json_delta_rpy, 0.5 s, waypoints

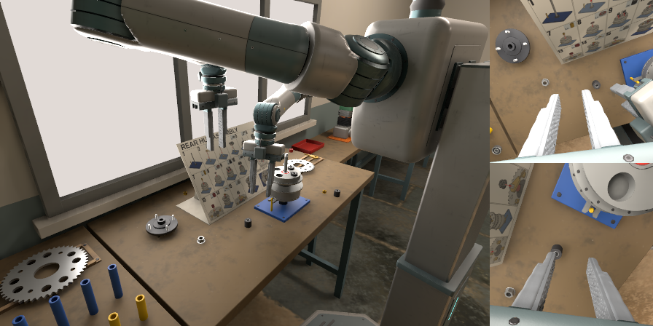R 365 199 125, -7 13 -99, -89 -46 1, 45. L 439 320 298, 0 0 -100, -1 -100 0, 32. Base. Camera -228 752 579, 71 -58 -40, -63 -78 1

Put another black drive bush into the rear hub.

{"right": {"position": {"x": 4.6, "y": 47.2, "z": -65.1}, "rotation": {"roll": 3.5, "pitch": 1.3, "yaw": -12.4}}, "left": {"position": {"x": -1.6, "y": 9.0, "z": 0.0}, "rotation": {"roll": 0.0, "pitch": 0.1, "yaw": -0.8}}}
